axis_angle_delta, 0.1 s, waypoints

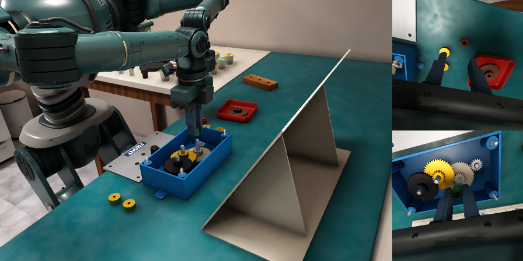R 405 26 105, -1 0 -100, 0 100 0, 17. L 305 213 106, 0 -1 -100, 1 100 -1, 38. Base. Camera 806 -548 487, -50 72 -49, 84 54 -7

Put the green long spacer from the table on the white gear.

right position: 0.1 0.4 -1.1; rotation: 0.78 -0.07 -0.62 0.6; gripper: 1.3
left position: -0.6 1.6 -2.9; rotation: 0.97 0.15 0.20 0.2
base: 0.0 0.0 0.0
